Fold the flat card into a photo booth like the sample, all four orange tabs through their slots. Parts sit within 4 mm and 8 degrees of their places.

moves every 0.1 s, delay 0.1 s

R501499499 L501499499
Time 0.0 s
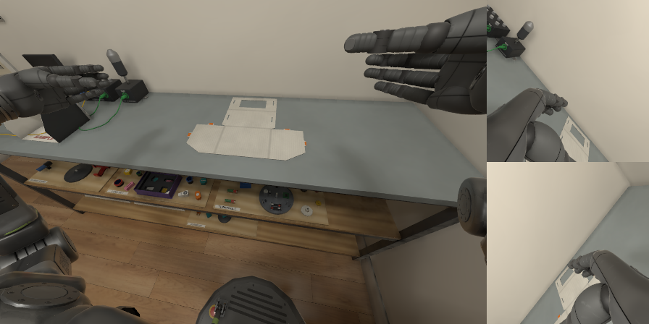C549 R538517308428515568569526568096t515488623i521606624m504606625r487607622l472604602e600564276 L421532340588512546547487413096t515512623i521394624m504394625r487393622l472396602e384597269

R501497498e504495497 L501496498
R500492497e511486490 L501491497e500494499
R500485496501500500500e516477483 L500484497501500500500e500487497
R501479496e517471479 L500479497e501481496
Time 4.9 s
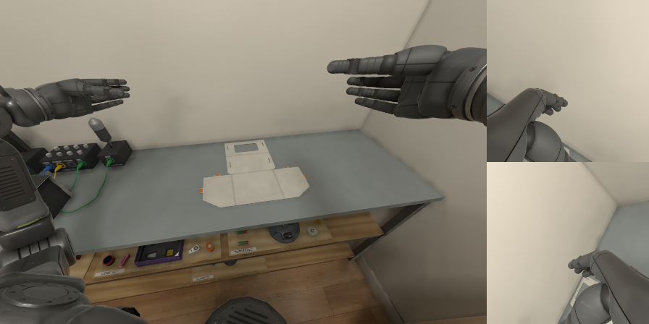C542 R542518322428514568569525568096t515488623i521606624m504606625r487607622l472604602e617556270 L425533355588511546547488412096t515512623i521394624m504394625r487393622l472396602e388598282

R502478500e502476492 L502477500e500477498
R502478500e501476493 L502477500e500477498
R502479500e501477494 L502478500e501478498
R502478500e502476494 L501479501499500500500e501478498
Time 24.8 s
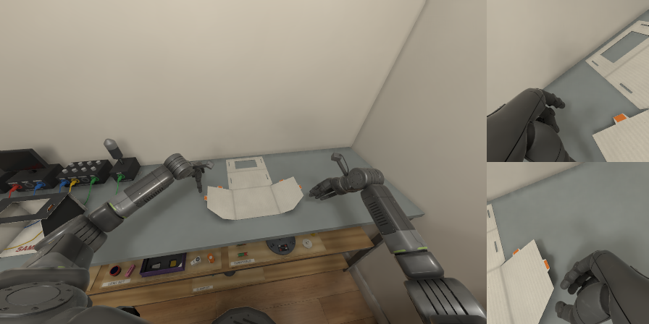C540 R575638362431572503552547571018t515530624i521563625m504563626r488564622l472566609e599607264 L452639383510599505506505400071t515512623i515395624m506456574r490460566l479461559e398600295

R502504496495513513500 L498502505500501497500
R502504496495514513500 L498502504500502498500
R501504496494514512500 L499502503501502498500
R501504497494513512500 L499502503501501498500
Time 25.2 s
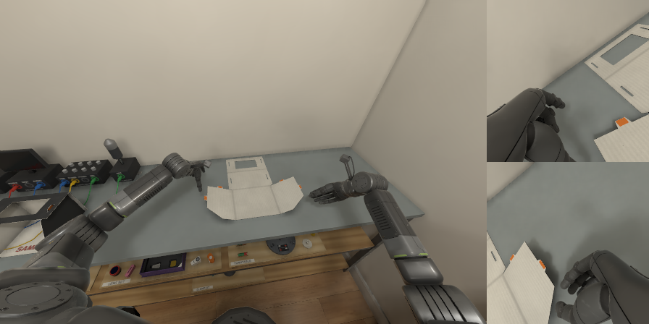C540 R575640361421559513555561557018t515530624i521564625m504563626r488564622l472566609e598610262 L451640385514599505504504400071t515512623i515395624m506456574r490460566l479461559e398600295

R501504497494513513500 L499503502500501497500
R501504497495513513500 L500503502500501497500
R500505497495513513500 L500504501500502497500
R500506497494513512500 L500504500500502497500
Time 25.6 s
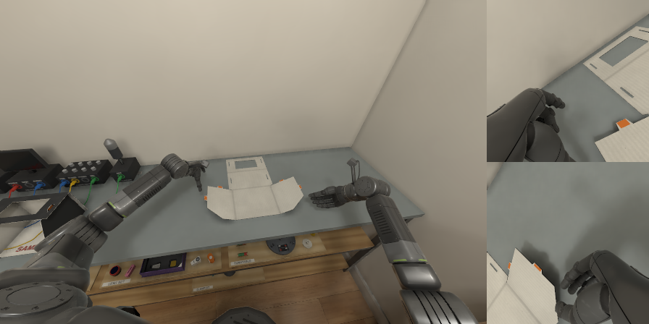C540 R575641361415546523552575542018t515530624i521564625m504563626r488564622l472566609e596613260 L451642387517598505503505400071t515512623i515395624m506456574r490460566l479461559e398601295

R501505497494514513500 L499504500
R497509500496511510500 L500505500500501498500
R491513504 L501508499
R489513505 L500508499
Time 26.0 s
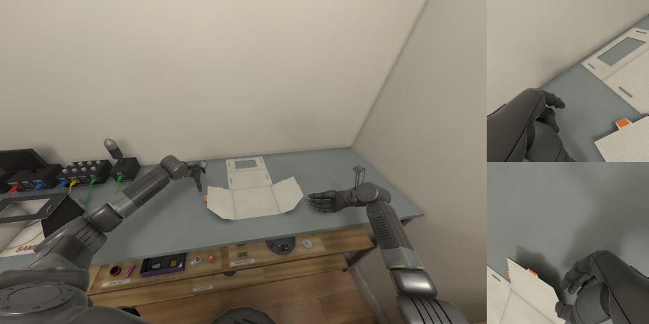C540 R574644361413535535546584528018t515530624i521564625m504563626r488564622l472566609e593616259 L451644387521598504500504400071t515512623i515395624m506456574r490460566l479461559e398601294

R494507502
R499501500
hold
L501498498
